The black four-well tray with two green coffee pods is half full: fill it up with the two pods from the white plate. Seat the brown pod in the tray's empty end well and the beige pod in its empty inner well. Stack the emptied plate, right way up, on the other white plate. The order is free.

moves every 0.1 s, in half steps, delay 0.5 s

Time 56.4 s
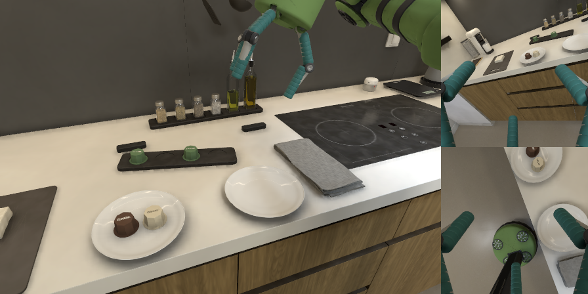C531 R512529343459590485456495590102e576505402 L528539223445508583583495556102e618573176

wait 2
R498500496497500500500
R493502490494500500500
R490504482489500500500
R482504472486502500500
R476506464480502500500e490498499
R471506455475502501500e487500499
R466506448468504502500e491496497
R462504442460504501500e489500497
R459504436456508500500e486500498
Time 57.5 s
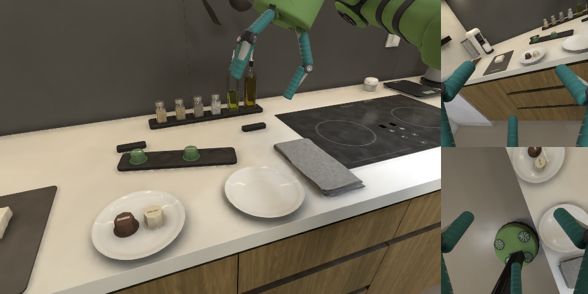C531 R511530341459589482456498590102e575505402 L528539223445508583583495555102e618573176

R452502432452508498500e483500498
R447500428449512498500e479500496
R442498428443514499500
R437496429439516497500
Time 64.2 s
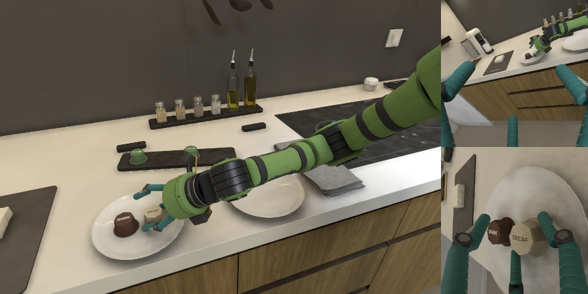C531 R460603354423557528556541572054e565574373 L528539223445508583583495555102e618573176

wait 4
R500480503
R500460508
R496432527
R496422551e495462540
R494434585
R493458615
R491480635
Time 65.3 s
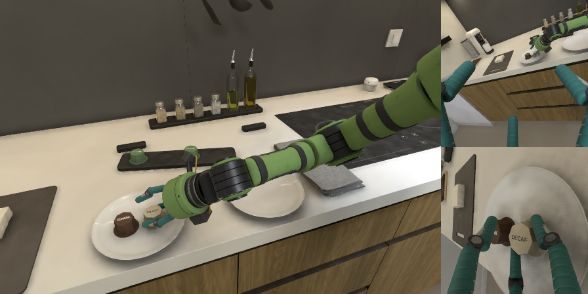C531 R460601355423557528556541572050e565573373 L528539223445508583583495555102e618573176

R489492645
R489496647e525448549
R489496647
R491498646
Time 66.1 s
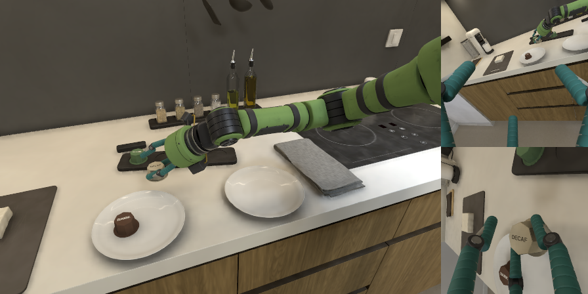C531 R458591386423557527556541572050e569558388 L528539223445508583583495555102e618573176

R498532575
R498528542
hold
hold
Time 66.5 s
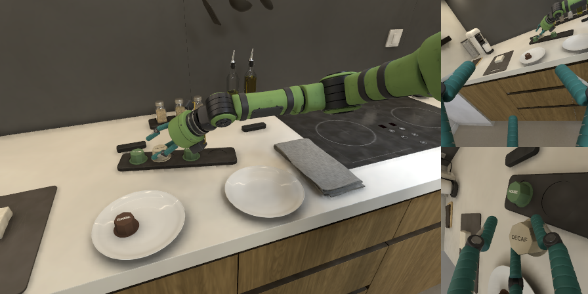C531 R456591407423557527556541572050e570550393 L528539223445508583583495555102e618573176

hold
hold
R500512503
R500522503
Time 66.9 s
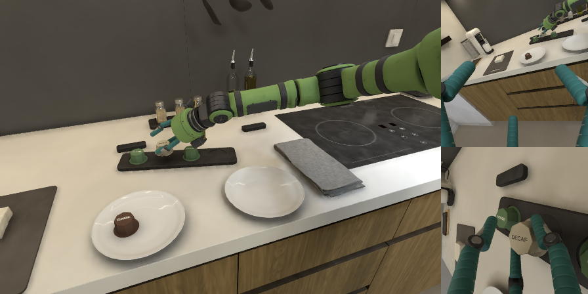C531 R455596417423557528556541572050e568548394 L528539223445508583583495555102e618573176

R500530503
R499530501
R499524501
R500520500
R500514500
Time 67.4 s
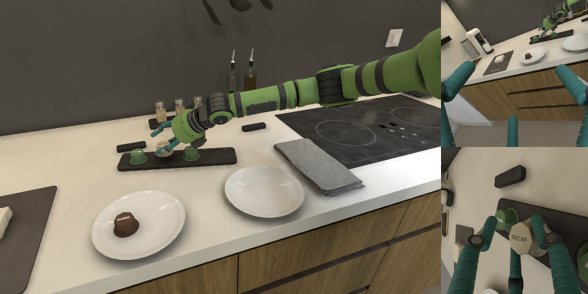C531 R455597417423557528556541572050e567549394 L528539223445508583583495555102e618573176

R500508500500500500514
hold
hold
hold
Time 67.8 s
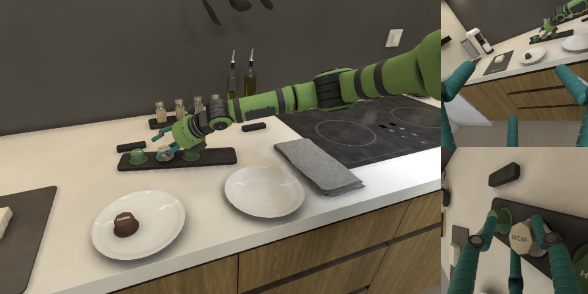C531 R455601417423557528556541572050e567551392 L528539223445508583583495555102e618573176

hold
hold
R508482497e513500504
R515462490
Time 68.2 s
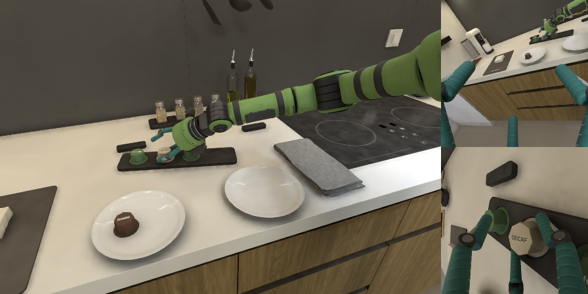C531 R455602417423557528556541572064e566551392 L528539223445508583583495555102e618573176

R523442473
R528430450500502500504
R522442416
R513462388500504500506
R504482368500504500500
R498494357500504500503e484556462
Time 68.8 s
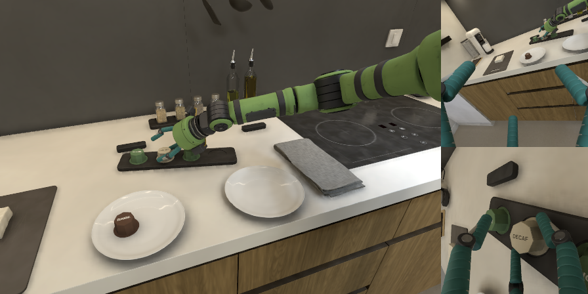C531 R456599417423557528556541572064e569550393 L528539223445508583583495555102e618573176

R495498354500504500500
R495500352500504500500
R495498352500504500500
R495500352500504500505e453560436
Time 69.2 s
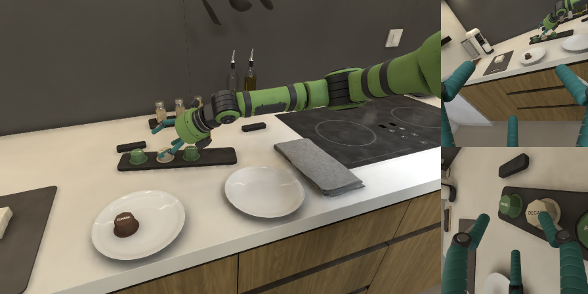C531 R460591405423557528557541571070e573553393 L528539223445508583583495555102e618573176

R495500352500504500500
R495502352500504500500
R495500360500504500500
R495500371
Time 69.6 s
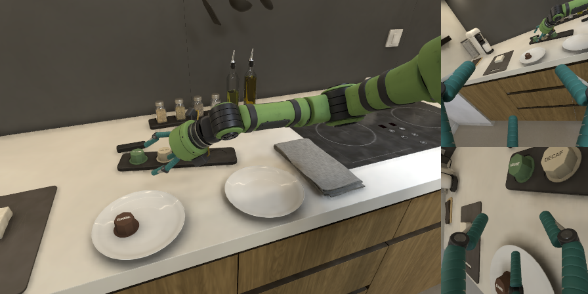C531 R459591383424557531559541570073e569561386 L528539223445508583583495556102e618573176

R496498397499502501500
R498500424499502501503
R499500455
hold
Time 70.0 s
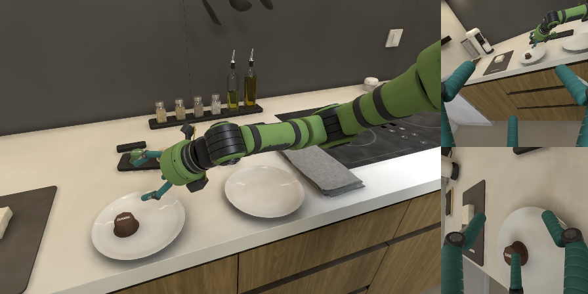C531 R459591361425557533560541569078e561570375 L528539223445508583583495556102e618573176

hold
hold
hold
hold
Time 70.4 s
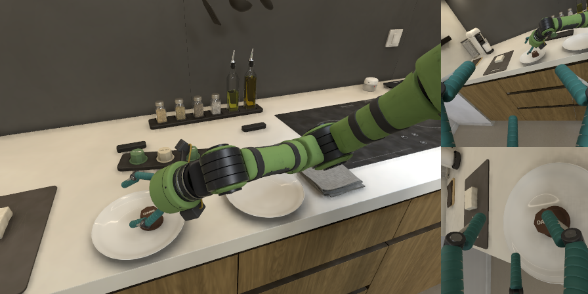C531 R458591346425557534561541567080e556574366 L528539223445508583583495556102e618573176

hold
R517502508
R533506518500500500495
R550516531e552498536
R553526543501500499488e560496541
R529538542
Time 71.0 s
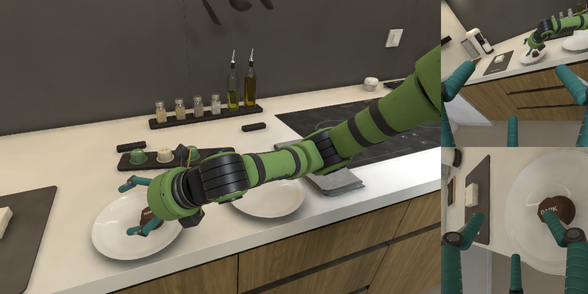C531 R458591344425557534561541567081e556575365 L528539223445508583583495555102e618573176

R498546537
R471546528500500500500
R460544522
R462536516
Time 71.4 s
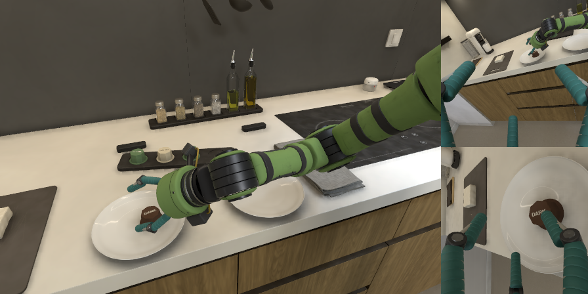C531 R464593347425557533561541567069e561574370 L528539223445508583583495555102e618573176

R469526515
R479516510
hold
hold
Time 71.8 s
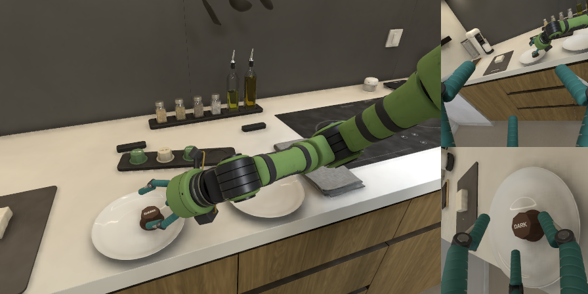C531 R462600353425557534562541567069e563574371 L528539223445508583583495555102e618573176

R500502500500500500460
R500500500500500500460
R500500500500500500460
R500500500500500500460
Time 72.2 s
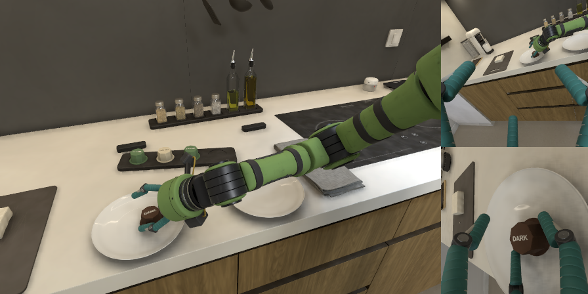C531 R458603354425557534562541567069e562574370 L528539223445508583583495555102e618573176

R500500500500500500490
R500500500500500500490
R500500500500500500490
hold
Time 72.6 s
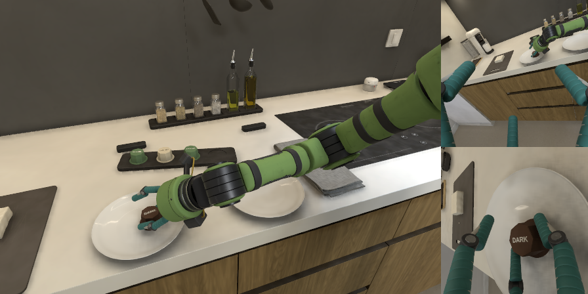C531 R458603354425557534562541567050e562574370 L528539223445508583583495555102e618573176

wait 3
R501480501
R504458507
R513432527500504500500
R527420547500508500500
R544436578499516499500e529472547
R559458603500524500500
R568482623500530500500
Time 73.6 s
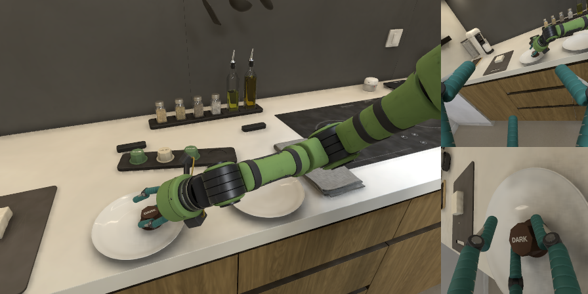C531 R458601355425557534562541567049e561574371 L528539223445508583583495555102e618573176

R574494631500532500500
R574498634500532500500
R577500634501532499500
R577498634501532499500e571486524
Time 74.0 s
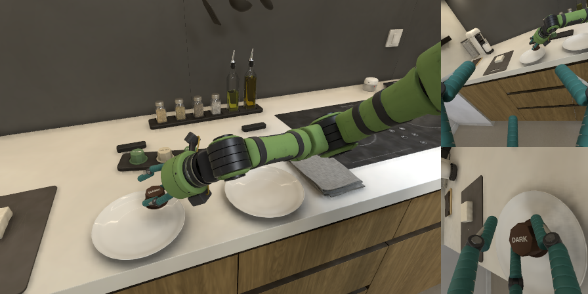C531 R464591364427558538566541563049e565569377 L528539223445508583583495555102e618573176

R575498635501532499500
R575500635500534500500
R577502634500534500500
R574508628501532501500
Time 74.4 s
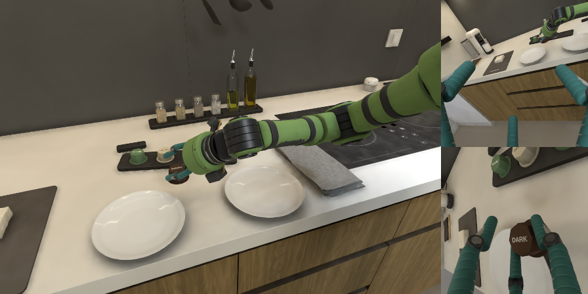C531 R474591383434558548575541552049e575566384 L528539223445508583583495555102e618573176

R569514619503528500500
R556528595503520500500
R540534568
R524532539
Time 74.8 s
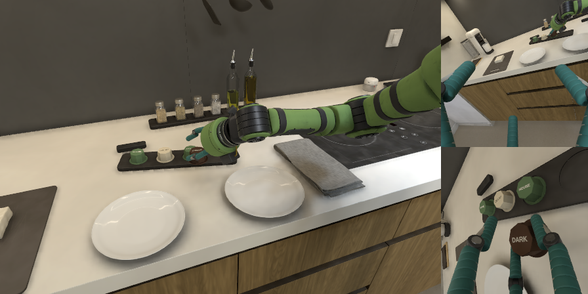C531 R486590403443558558582541539049e586564386 L528539223445508583583495555102e618573176

hold
hold
hold
hold
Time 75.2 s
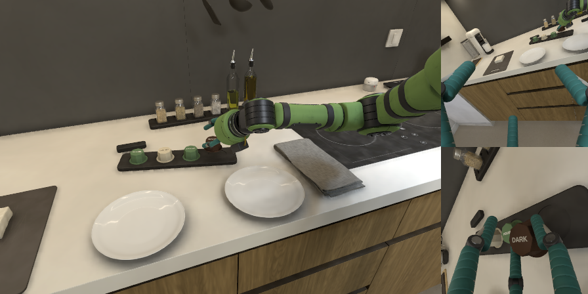C531 R495593419451558565586541529049e593564386 L528539223445508583583495555102e618573176

R501512499
R501522499
R501528499
R501528499
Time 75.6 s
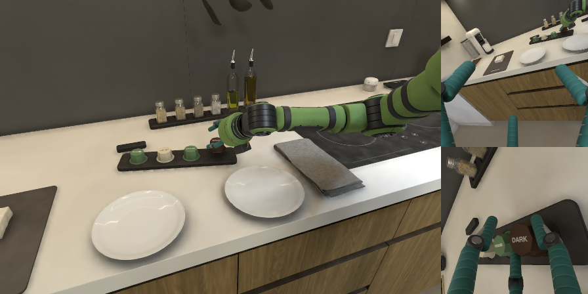C531 R496596421451557566587541529049e594564386 L528539223445508583583495555102e618573176

R501524499
R500520500
hold
R500508500499500499515
hold
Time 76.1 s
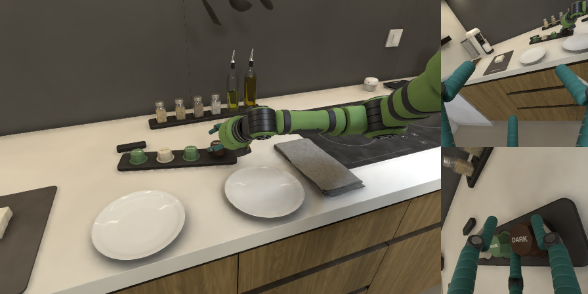C531 R496599421451557566587541529049e594565385 L528539223445508583583495555102e618573176

hold
R500498500500500500500
hold
hold
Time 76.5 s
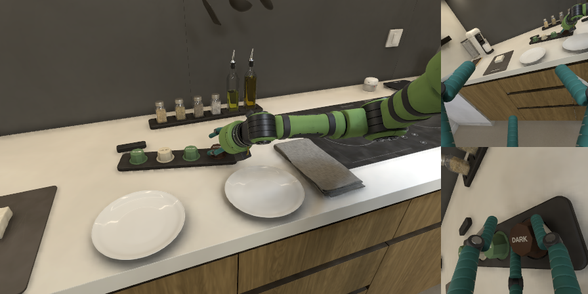C531 R496602421451557566587541529050e594566384 L528539223445508583583495555102e618573176

R500500500
hold
hold
R504482493
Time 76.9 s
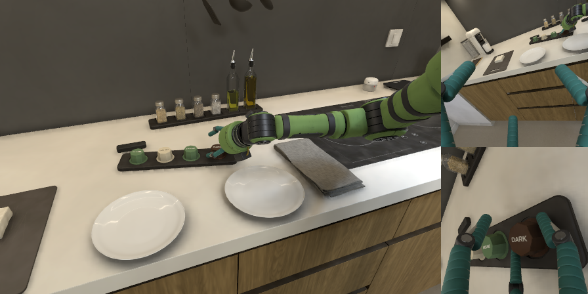C531 R496602421451558565587541529064e594566385 L528539223445508583583495555102e618573176

R508464483500500500497
R513442460500498500500
R511434436500496500495
R500444404500490500500
R490466380500486500495
R480486362500482500500e477522484
R475498355500480500495
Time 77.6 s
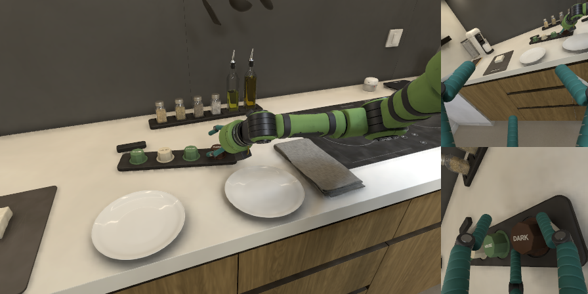C531 R497599420451558566587541529061e595565385 L528539223445508583583495555102e618573176

R474502351500480500500
R474504351500478500495
R474504351500478500500
R474504351500478500495
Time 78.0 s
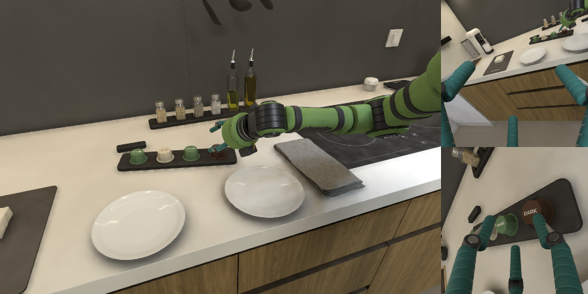C531 R497591406448558563585541533052e594565385 L528539223445508583583495555102e618573176

R472506349500480500500
R472506349499480501495e439544442
R472506349499478501500e442546434
R474508351499478501491
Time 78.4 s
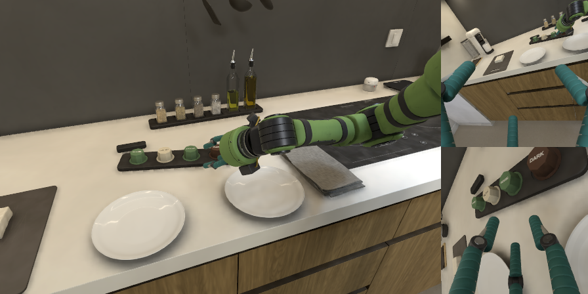C531 R494592384442557558581541542043e588570381 L528539223445508583583495556102e618573176

R477514356
R478520363500488500495
R483522384
R486518410
